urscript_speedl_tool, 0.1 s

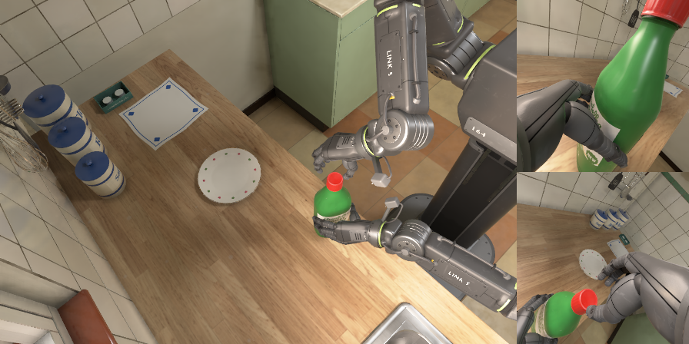R 77 673 395, -4 100 1, -90 -4 42, 42, tips 12 13 104, 19 68 105, 3 68 105, -10 62 102, -24 64 92. L 86 855 384, -31 53 79, 93 1 36, 81, tips 11 9 104, 17 -90 103, 3 -89 106, -11 -84 104, -23 -86 87. Camera 964, -11 85 51, 99 12 0

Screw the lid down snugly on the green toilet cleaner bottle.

speedl(in_tool([-0.048, 0.104, -0.046, -0.31, 0.16, -0.56]), a=5) # right
rq_move(86) # right
set_thumb([0.000, 0.000, 0.000]) # right
set_index([0.000, 0.000, 0.000]) # right
set_middle([-0.001, -0.014, 0.006]) # right
set_ring([0.000, 0.000, 0.000]) # right
set_little([0.000, 0.014, 0.001]) # right
speedl(in_tool([0.003, 0.000, -0.046, 0.00, 0.00, 0.00]), a=5) # left
rq_move(0) # left
set_thumb([0.004, 0.034, -0.015]) # left
set_index([0.000, -0.024, -0.011]) # left
set_middle([0.000, -0.027, -0.020]) # left
set_ring([0.000, -0.028, -0.015]) # left
set_little([-0.004, -0.023, -0.019]) # left
